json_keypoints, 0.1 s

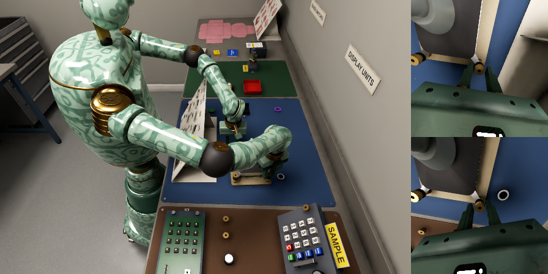R 534 -294 60, 0 0 -100, 98 20 0, 28. L 439 -102 60, 0 0 -100, -96 26 0, 28. Base. Camera 215 -793 848, 11 69 -71, 98 -20 -5
{"right": {"points": [533.8, -293.5, 180.0, 510.4, -298.7, 60.0, 557.5, -288.9, 60.0]}, "left": {"points": [438.5, -102.2, 180.2, 415.4, -95.9, 60.2, 462.0, -108.6, 60.3]}, "base": [0.0, 0.0, 0.000]}

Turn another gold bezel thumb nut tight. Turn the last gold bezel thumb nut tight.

{"right": {"points": [534.0, -293.2, 180.4, 514.5, -307.1, 60.4, 553.9, -279.7, 60.4]}, "left": {"points": [438.3, -102.5, 180.6, 414.7, -106.7, 60.5, 462.2, -98.1, 60.6]}}
